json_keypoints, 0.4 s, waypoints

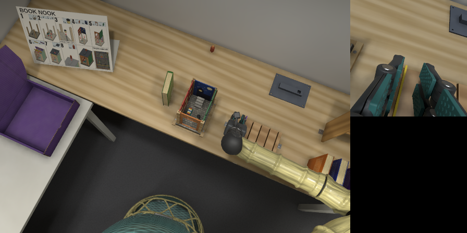R 666 -198 130, 67 -10 -73, -14 -99 1, 24. Base. Camera 251 -23 1332, 28 8 -96, 27 -96 0
{"arm": {"points": [585.3, -185.8, 218.2, 669.1, -176.1, 130.0, 662.9, -219.6, 130.3]}, "base": [0.0, 0.0, 0.000]}

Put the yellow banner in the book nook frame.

{"arm": {"points": [568.3, -184.4, 167.1, 652.2, -174.8, 79.0, 646.0, -218.3, 79.3]}}
